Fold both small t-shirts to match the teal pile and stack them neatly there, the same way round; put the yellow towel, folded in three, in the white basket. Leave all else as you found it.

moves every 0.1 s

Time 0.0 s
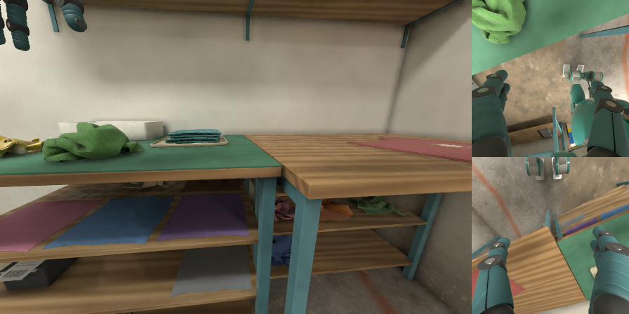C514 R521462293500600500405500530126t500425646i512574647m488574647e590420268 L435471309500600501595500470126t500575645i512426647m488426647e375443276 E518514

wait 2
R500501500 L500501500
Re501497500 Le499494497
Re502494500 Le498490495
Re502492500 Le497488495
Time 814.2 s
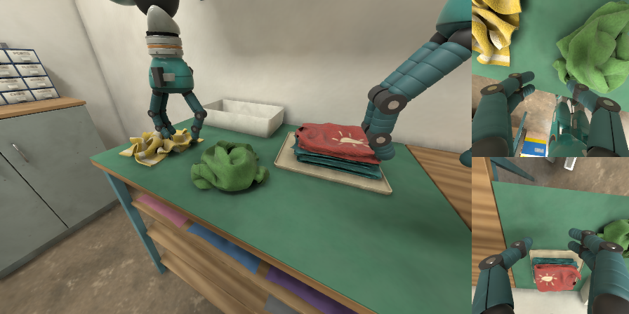C532 R549517284504600508407500536056t500463645i512536647m488536647e594459221 L470535335500600500596500470050t500535645i512467647m488467647e400452319 E543532

L501502500
hold
hold
E499501
E487508
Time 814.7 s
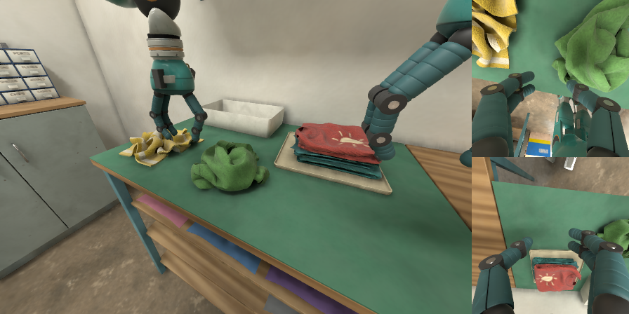C532 R549517284504600508407500536056t500463645i512536647m488536647e594459221 L470536335500600500595500468050t500535645i512467647m488467647e400452319 E543532

E471519
E462525
E470520
hold
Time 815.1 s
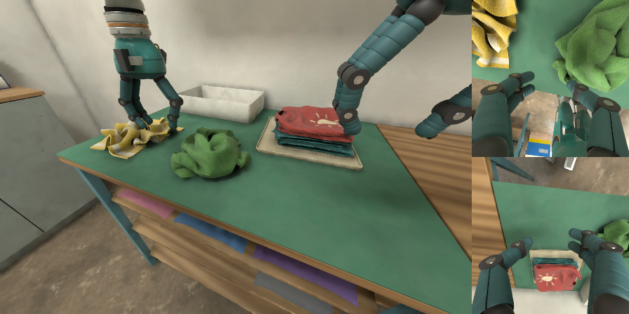C537 R542515290502600508403500524056t500463645i512536647m488536647e594457233 L456534331500600500598500480050t500535645i512467647m488467647e390450306 E536536

hold
hold
hold
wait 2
L500502499500499498500t500497500i500503500m500503500
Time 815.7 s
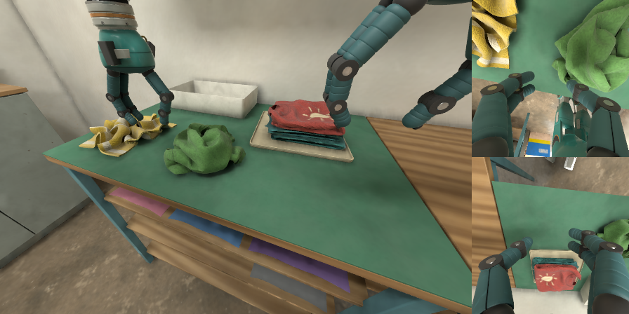C537 R540515291502600508402500522056t500463645i512536647m488536647e594457235 L454533330500600500598500482050t500535645i512467647m488467647e388450304 E534537

L500505497500497497500t500495499i500504499m500504499
L500508495499495496500t500497500i500502500m500502500
L500511495499493494500t500494499i500505499m500505499
L499514494500492492500t500500501i500500501m500500501
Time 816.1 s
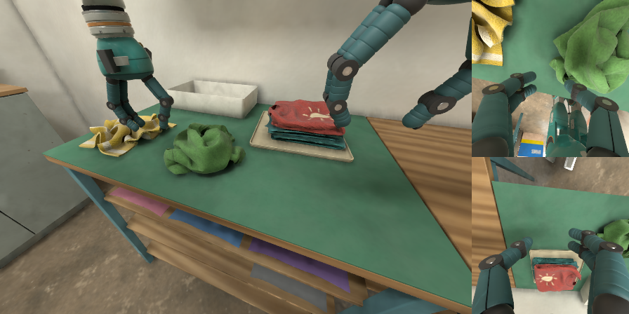C537 R540515291502600509402500522056t500463645i512536647m488536647e594457235 L454537328506600500599494489043t500530645i512470646m488471646e386450302 E534537

L499515494500491491500i500499500
L499516494500490490500i500498500m500498500
L499517496500490491500t500501500
L499518498499492493500
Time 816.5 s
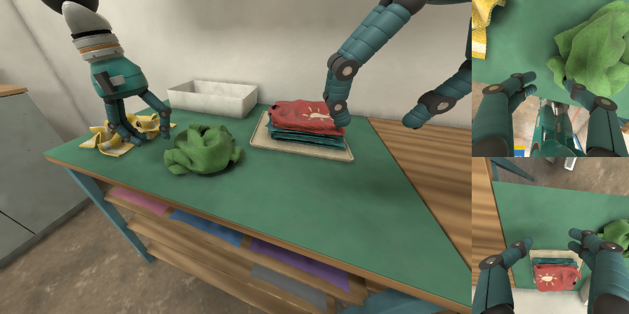C537 R540515291502600509402500522056t500463645i512536647m488536647e594457235 L454543326520598502598480503044t500531646i512470646m488470647e383449299 E534537

L500517499500495495500
L500517500
L500517500500499499500
L500515500
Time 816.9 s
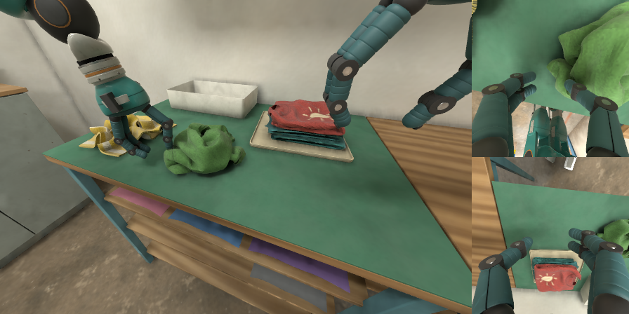C537 R540515291502600509402500522056t500463645i512536647m488536647e594457235 L454551326524597502597476508044t500531646i512470646m488470646e383452300 E534537

L500513500
L500510500
L500507500
L500503500
